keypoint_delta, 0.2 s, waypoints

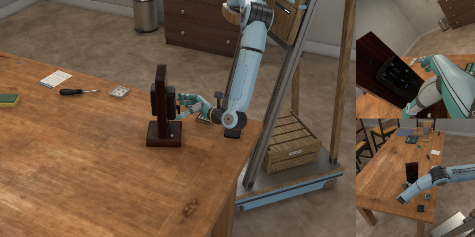R -12 910 1253, -97 22 5, 5 -2 100, 96, tips 10 -13 122, 22 117 119, 4 115 124, -13 107 122, -28 104 102. Camera 1069, -1 61 79, 100 2 0

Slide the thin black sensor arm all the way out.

R532496497500500501500500501t500501500i500499500m500500500r500500500
